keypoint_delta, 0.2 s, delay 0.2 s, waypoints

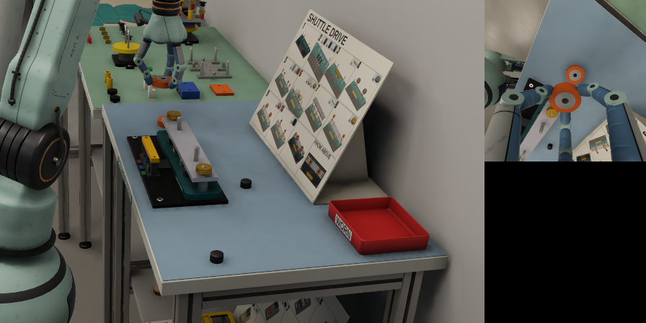R -137 520 1604, -1 100 0, 96 1 28, 43, tips 0 -29 146, 26 14 146, -25 15 146. Base. Camera 639, 3 40 91, 100 -8 0

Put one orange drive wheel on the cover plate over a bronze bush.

R533500413513499503486499495t500517494i480488491m519487491 B500500500
